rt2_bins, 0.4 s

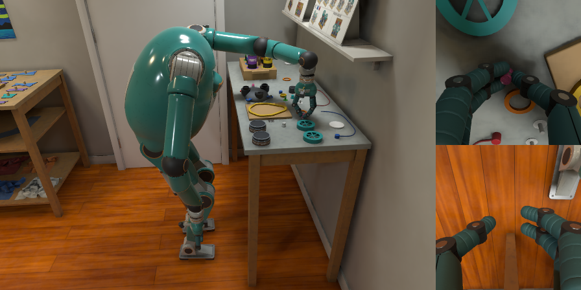R 41 -310 314, -1 -1 -100, -1 100 -1, 30, tips 0 -24 145, 12 23 147, -12 23 147. L 534 -94 841, 1 0 -100, -87 50 -1, 3, tips 0 11 145, 12 -7 147, -12 -11 147. Base. Camera 140 -1322 1435, 1 86 -51, 100 -4 -4

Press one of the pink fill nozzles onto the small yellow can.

0 128 128 128 128 128 128 196 128 128 128 128 128 128 128 128 128 128 150 159 128 128 120 255 128 128 128 128 128 128 128 128 128 128 128 128
